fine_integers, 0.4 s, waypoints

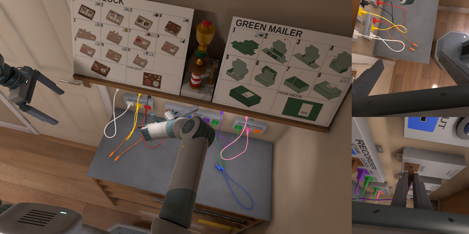R 775 -242 265, 71 -71 0, 0 0 100, 12. L 504 272 489, 13 -41 -90, -96 -29 0, 128. Base. Camera 81 -250 1285, 52 8 -85, 21 -98 4
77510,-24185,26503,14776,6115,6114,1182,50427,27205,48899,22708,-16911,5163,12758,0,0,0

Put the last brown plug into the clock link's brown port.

79114,-24240,26538,14768,6296,6302,0,50364,27179,48931,22707,-16912,5166,12800,-10,5,1
